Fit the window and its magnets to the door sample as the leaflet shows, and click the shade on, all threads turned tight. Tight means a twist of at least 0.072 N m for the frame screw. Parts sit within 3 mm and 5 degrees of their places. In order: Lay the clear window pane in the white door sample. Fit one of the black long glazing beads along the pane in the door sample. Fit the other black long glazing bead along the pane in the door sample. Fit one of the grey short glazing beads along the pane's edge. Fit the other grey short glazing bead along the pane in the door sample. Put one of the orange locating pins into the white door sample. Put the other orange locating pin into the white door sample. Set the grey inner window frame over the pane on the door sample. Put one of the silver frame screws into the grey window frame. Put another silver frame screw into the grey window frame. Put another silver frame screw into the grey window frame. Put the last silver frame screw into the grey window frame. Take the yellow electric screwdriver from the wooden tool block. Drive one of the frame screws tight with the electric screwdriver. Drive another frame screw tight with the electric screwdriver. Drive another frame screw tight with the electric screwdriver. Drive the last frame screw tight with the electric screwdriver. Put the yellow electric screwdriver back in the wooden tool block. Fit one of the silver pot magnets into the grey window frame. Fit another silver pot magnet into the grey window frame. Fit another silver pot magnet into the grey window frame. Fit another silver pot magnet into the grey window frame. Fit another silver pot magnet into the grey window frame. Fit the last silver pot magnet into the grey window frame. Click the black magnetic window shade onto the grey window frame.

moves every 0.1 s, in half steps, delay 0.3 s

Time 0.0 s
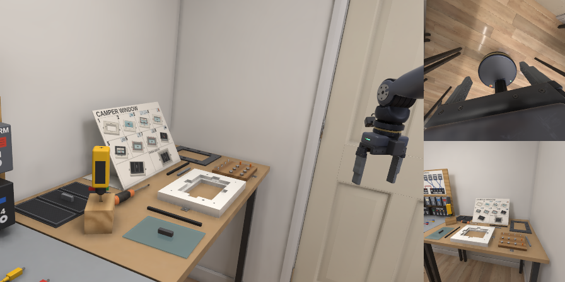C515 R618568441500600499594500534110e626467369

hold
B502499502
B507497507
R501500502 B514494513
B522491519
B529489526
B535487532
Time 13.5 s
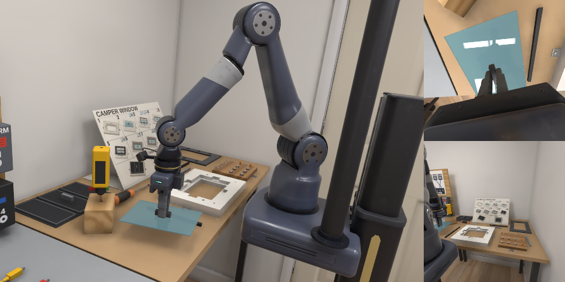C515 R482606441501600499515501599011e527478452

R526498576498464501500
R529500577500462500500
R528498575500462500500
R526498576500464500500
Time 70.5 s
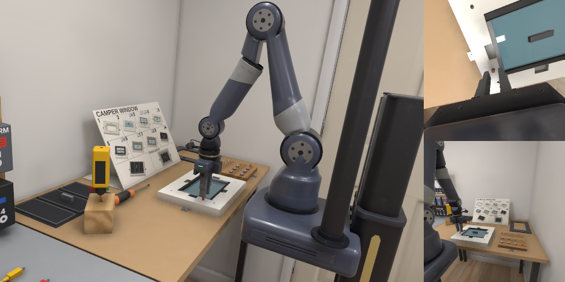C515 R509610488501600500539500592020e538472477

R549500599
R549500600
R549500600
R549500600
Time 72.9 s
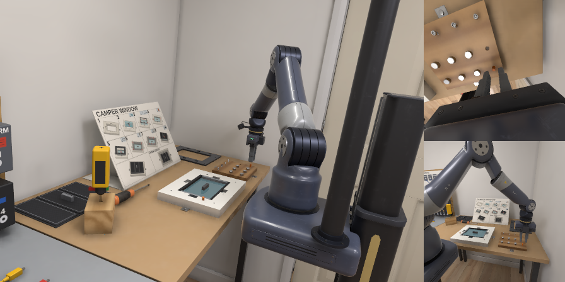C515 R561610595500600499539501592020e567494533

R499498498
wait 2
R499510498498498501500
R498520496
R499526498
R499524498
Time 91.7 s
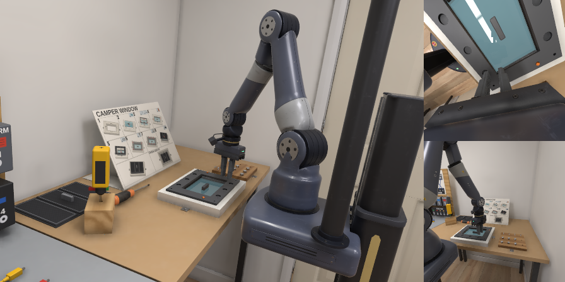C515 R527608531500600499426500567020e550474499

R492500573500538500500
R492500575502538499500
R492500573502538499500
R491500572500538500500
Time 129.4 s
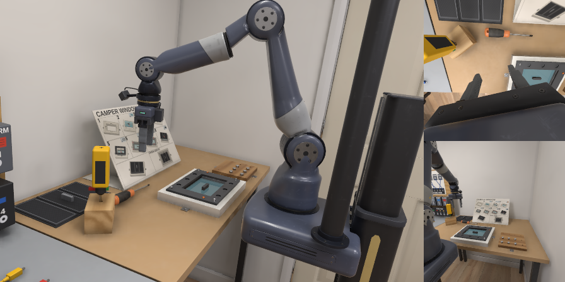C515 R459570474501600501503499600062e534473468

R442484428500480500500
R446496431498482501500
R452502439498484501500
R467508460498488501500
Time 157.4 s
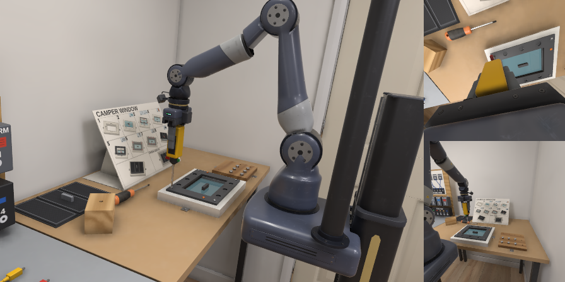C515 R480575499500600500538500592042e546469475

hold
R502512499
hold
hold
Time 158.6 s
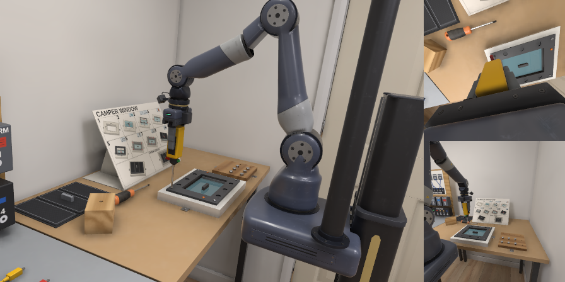C515 R480575499500600500538500592042e545469475

hold
hold
hold
hold
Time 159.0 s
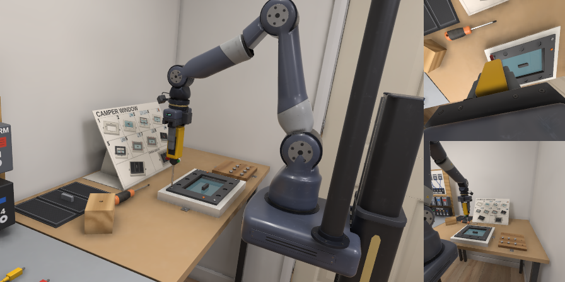C515 R480576499500600500538500592042e545469475

hold
hold
hold
hold
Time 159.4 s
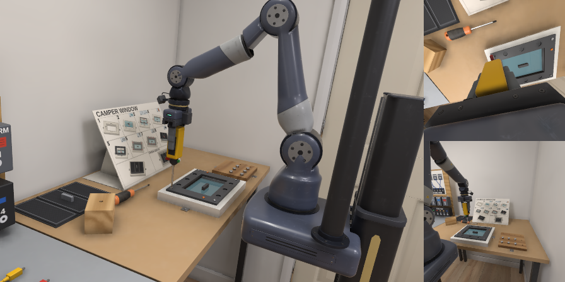C515 R480576499500600500538500592042e545469475

R502508499
hold
hold
hold
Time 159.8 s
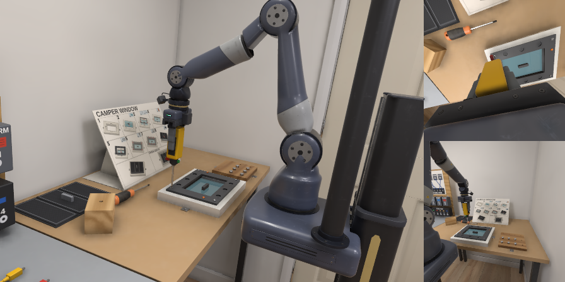C515 R480576499500600500538500593042e545469475

hold
hold
hold
hold
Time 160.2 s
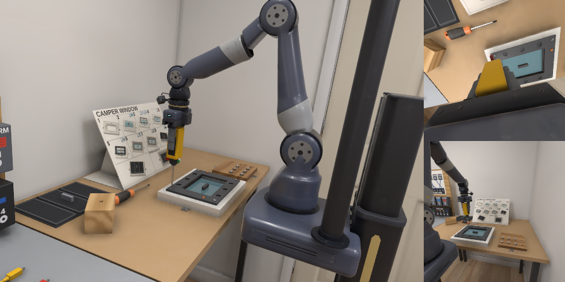C515 R480576499501600500537500593042e545469475

hold
hold
R503504501498502501500
R503496501500498500500
R502484499
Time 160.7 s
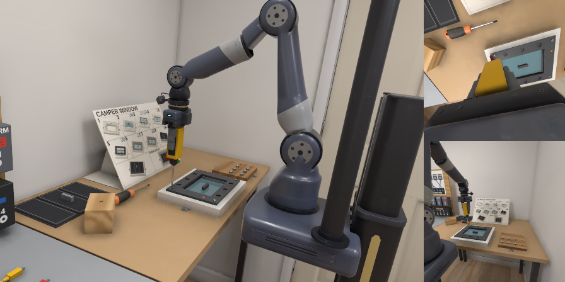C515 R480576499501600500536500593042e545469475

R502472499500498500500
R502464499
R496466496500496500500
R482474478499490498500
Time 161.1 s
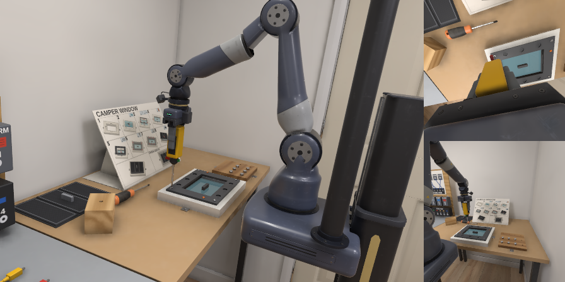C515 R480574498501600500535500594042e546469475

R465482457500484500500
R449486438500478500500
R441486425498476501500
R435486418498474501500
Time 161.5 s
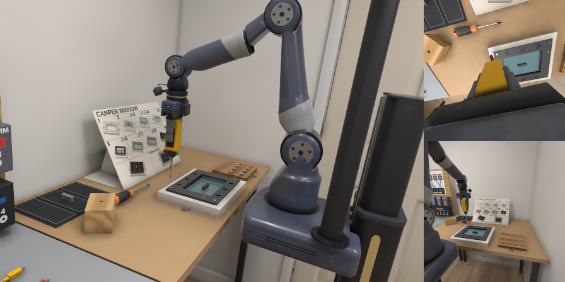C515 R475568493501600500528500596042e547468473

R433486415498474501500
R432488416500474500500
R433490417500474500500
R433492417498474501500
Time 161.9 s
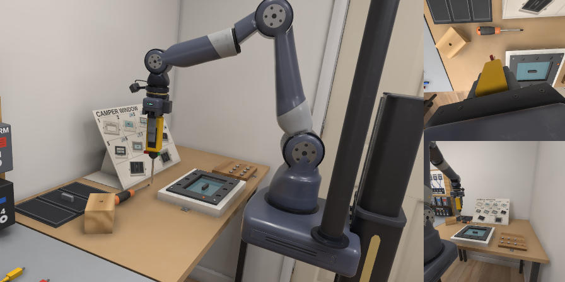C515 R463565479501600500511500599042e540470470

R435496418499474503500
R440500423499474503500
R447504433498478501500
R462508454498484501500
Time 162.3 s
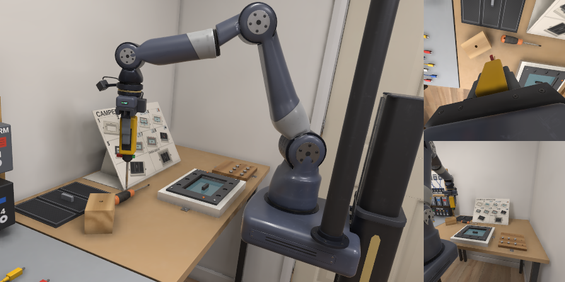C515 R448564460501600500492500600042e529476464

R479510475500490500500
R493504490
hold
hold
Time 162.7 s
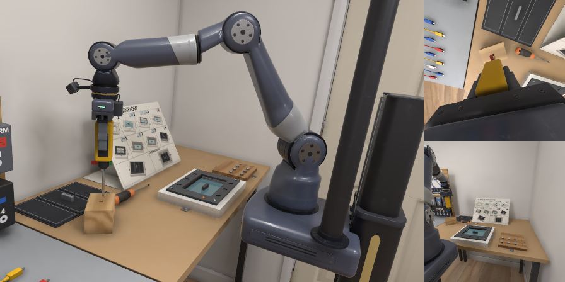C515 R437566447501600500476500597042e517484457

hold
hold
R504496503
hold
R504496503
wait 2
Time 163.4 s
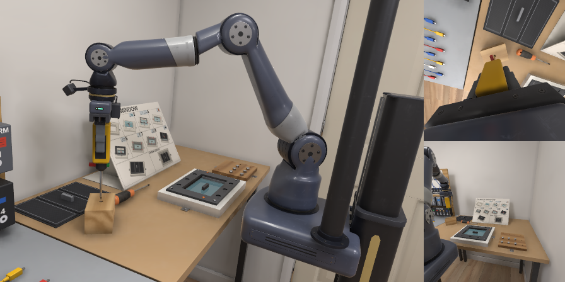C515 R437567447501600500476500597042e517484457

R504504503499498503500
R504514503
R504524503
R503532501
R504540500
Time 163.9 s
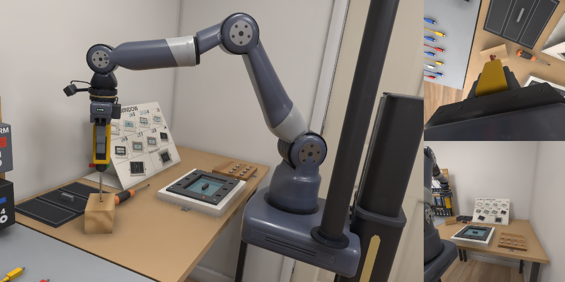C515 R437568447500600500475500597042e517484457

R505556502
R503574501
R501588502
R501532502
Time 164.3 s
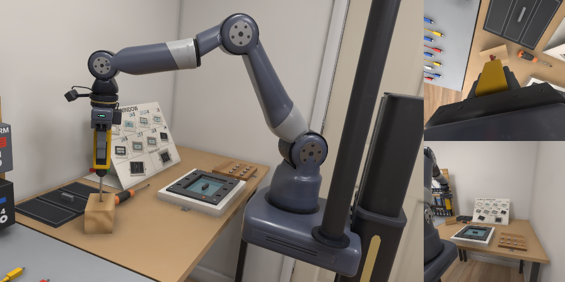C515 R437571447499600500475500597042e516485457

R504508503
R503504501
hold
R503498501
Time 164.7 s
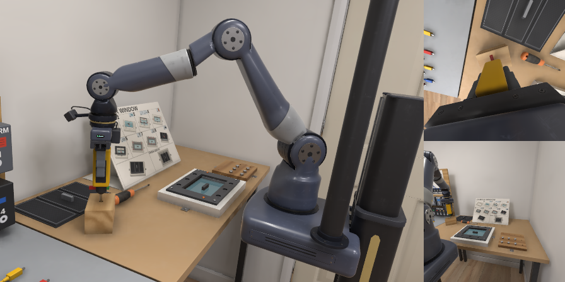C515 R437584447500600500475500597042e513488457

hold
R503500501500500500520
hold
hold
hold
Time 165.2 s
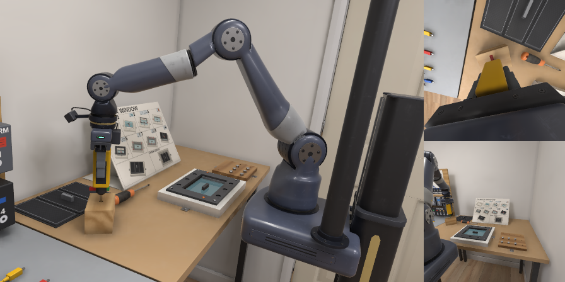C515 R437584447500600500475500597042e512488457

R505498502
R516498505
R531496509
R557492516
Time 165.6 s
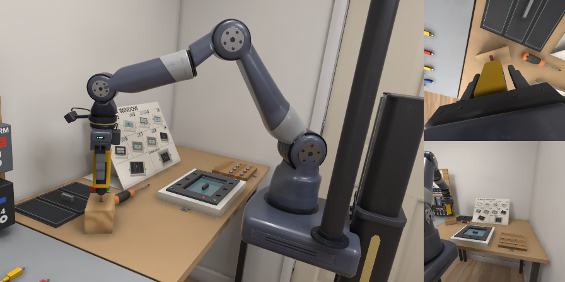C515 R437585447500600500475500597062e512488457

R578490522498502501464
R579490524500504500500
R571494527500504500500
R567502545500508500500
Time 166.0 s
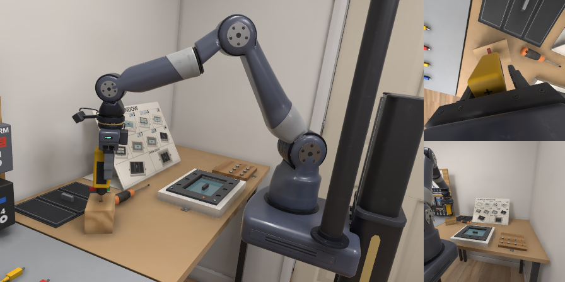C515 R444584449500600500475500597062e517484458

R566508566500512500500
R562514581499512498500
R561518588499512498500
R560518591500514500500
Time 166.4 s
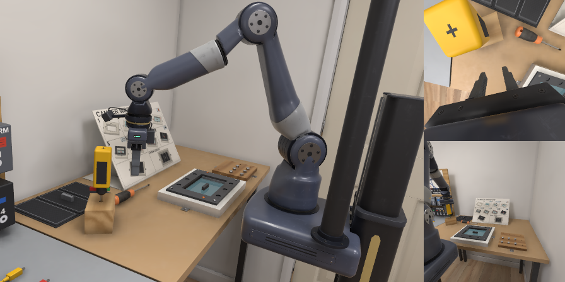C515 R461584457500600500481500598028e531474463

R560516591502514499500
R563518592502512499500
R562520590502512499500
R560518591502514499500
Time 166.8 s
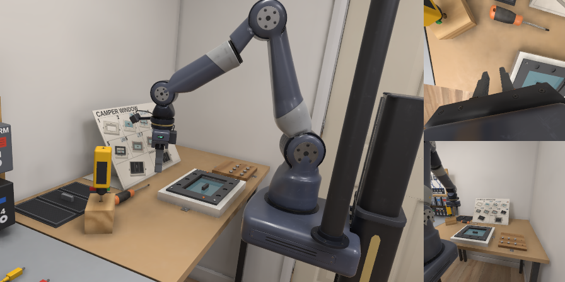C515 R473587474500600499489501599026e536472469

R558518592502514499500
R560518591500512500500
R560518591500512500500
R560518591502514499500
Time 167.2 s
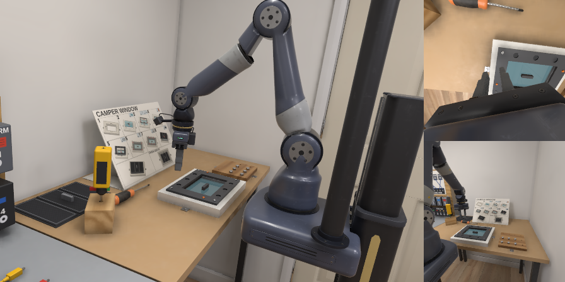C515 R486591493500600499499501600026e541471476

R559520589502514499500
R561520592502512499500
R561520592502512499500
R559518593502514499500
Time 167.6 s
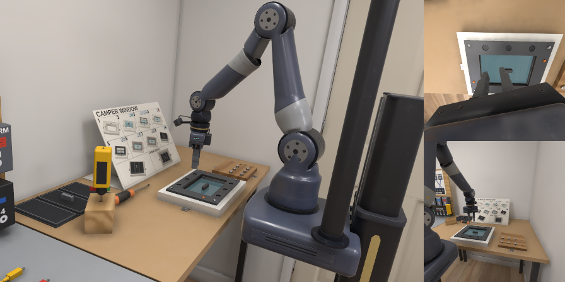C515 R499595513500600499509501600026e544471484

R558518592502514499500
R558518590502512499500
R559520589502512499500
R558520592502514499500
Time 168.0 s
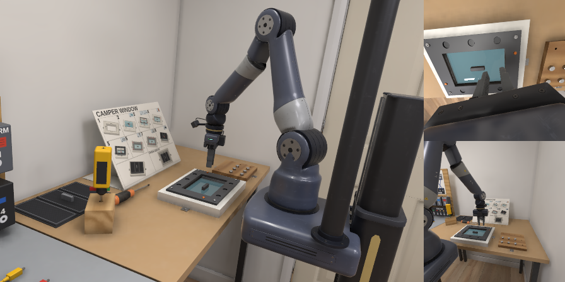C515 R514600535499600499521501598026e548474498

R558520590502514499500
R555524584501512497500
R548528575501510497500
R530528548502508499500
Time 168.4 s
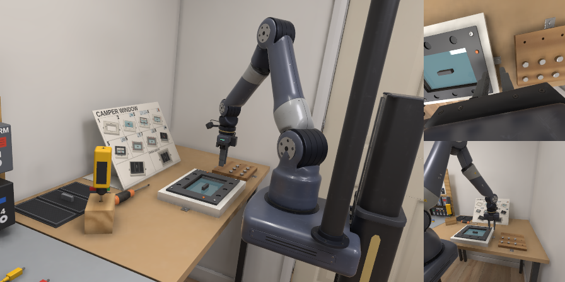C515 R526604552499600499529501596026e550478508

R514522524502506499500
R504512509
R501504502
R500500500501500502500
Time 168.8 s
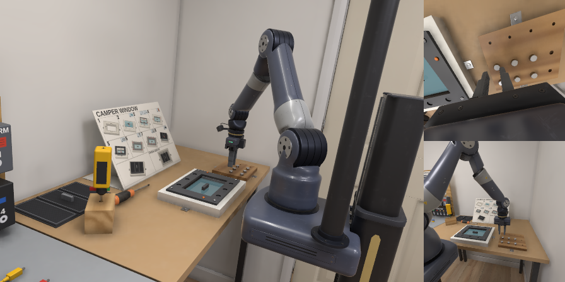C515 R536611568500600499537501593026e554485520

hold
hold
hold
hold
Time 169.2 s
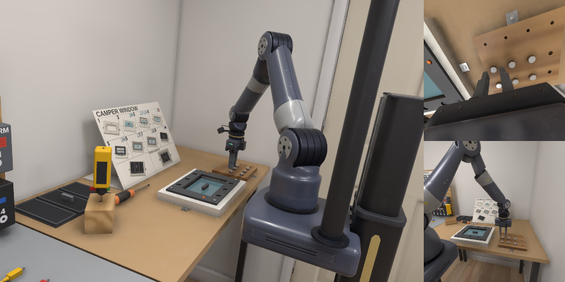C515 R536612568500600499538501593026e554486521

R498498496
hold
hold
R499500498
hold
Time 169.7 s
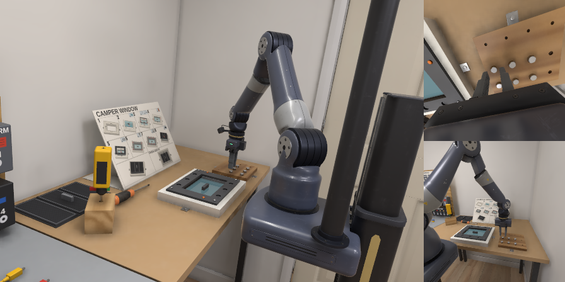C515 R536612568499600499538501593026e554485521

hold
R502508499499500498500
R502518499
R499522498
R499520498500502500500
R499512498
